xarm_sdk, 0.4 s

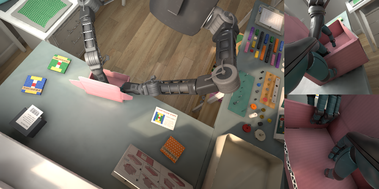R 538 -138 798, 2 1 -100, 51 86 1, 29, tips 15 25 124, 20 68 125, 4 69 125, -13 70 121. L 488 -16 821, 10 -23 -97, -36 90 -25, 4, tips 16 -40 122, 21 -58 124, 4 -60 124, -12 -63 120. Base. Camera 831 167 1814, -36 -8 -93, -53 84 13
right.set_servo_cartesian([537.7, -138.3, 797.9, 179.1, 0.7, 149.3])
right.set_gripper_position(253)
right.move_thumb(14.7, 24.9, 123.8)
right.move_index(20.3, 67.7, 125.3)
right.move_middle(4.0, 69.2, 125.4)
right.move_ring(-12.8, 69.8, 121.3)
left.set_servo_cartesian([487.5, -16.1, 820.8, -165.7, 0.2, -157.9])
left.set_gripper_position(38)
left.move_thumb(15.8, -39.6, 122.1)
left.move_index(21.4, -58.2, 123.7)
left.move_middle(4.0, -59.6, 123.9)
left.move_ring(-11.9, -63.3, 120.4)
base.move(0.0, 0.0, 0.0)

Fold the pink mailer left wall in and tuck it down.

right.set_servo_cartesian([534.8, -138.9, 789.6, 179.4, 0.5, 149.5])
right.set_gripper_position(255)
right.move_thumb(14.6, 24.8, 124.3)
right.move_index(20.5, 68.2, 125.5)
right.move_middle(4.0, 68.6, 125.5)
right.move_ring(-12.9, 69.9, 121.2)
left.set_servo_cartesian([488.0, -20.8, 819.8, -174.0, 0.2, -158.0])
left.set_gripper_position(0)
left.move_thumb(18.8, -65.6, 110.1)
left.move_index(20.4, -46.2, 119.7)
left.move_middle(4.9, -52.0, 120.6)
left.move_ring(-11.9, -61.9, 120.2)
base.move(0.1, 0.0, 0.0)
